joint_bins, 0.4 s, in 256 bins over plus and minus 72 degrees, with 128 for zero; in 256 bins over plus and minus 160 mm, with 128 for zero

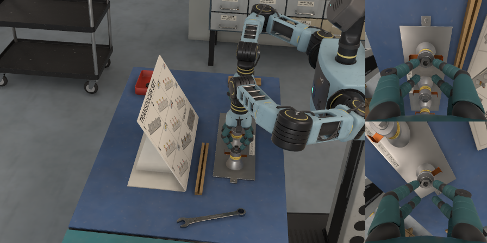R joints 97 47 -91 128 -84 90 -60, 358 -125 89, 0 0 -100, 77 -64 0, 24, tips 18 -20 131, 19 20 131, -19 20 131, -19 -19 131. L joints 111 41 -106 119 -77 80 69, 393 111 89, 0 -1 -100, 100 -10 0, 23, tips 19 20 131, 19 -20 131, -19 -20 131, -19 19 131. Torso joints 592. Base. Camera 565 1517 1164, 1 -82 -58, -100 -2 2

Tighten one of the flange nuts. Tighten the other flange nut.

124 126 131 122 126 130 36 56 128 128 128 128 128 128 128 128 128 128 128 128 133 128 122 124 131 125 211 54 128 128 128 128 128 128 128 128 128 128 128 128 128 128 128 128
